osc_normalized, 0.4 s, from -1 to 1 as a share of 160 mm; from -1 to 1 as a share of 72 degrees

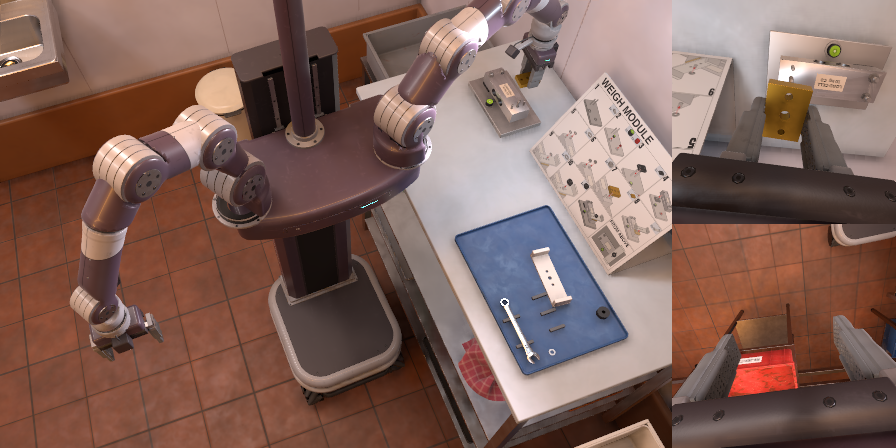R 237 -498 244, 0 0 -100, 0 100 0, 94. L -111 649 199, 1 -1 -100, -99 11 -1, 37. Base. Camera 824 -224 1496, -48 15 -87, 37 93 -4

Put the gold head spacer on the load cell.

[-0.001, 0.003, 0.002, 0.000, 0.000, 0.000, -1.00, -0.066, 0.022, -0.246, -0.006, 0.001, 0.042, 1.00, 0.000, 0.000, 0.000]
